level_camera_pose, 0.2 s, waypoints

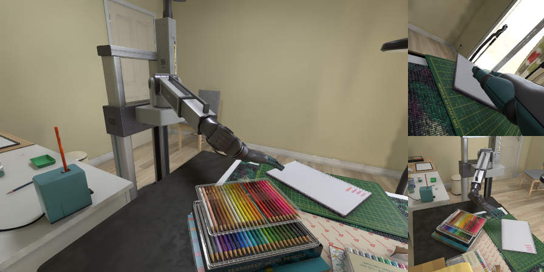R 219 369 632, 27 96 6, 94 -27 21, 19, tips 60 99 78, 27 133 100, 4 133 111, -17 134 101, -40 114 88. Camera 412, 1 32 95, 100 -2 0
R555592408527596506594473521019t500500500i500500500m500500500r500500500l500500500

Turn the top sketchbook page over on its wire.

R555592408527596506594473521000t478482516i502481514m501399475r507403490l514432502
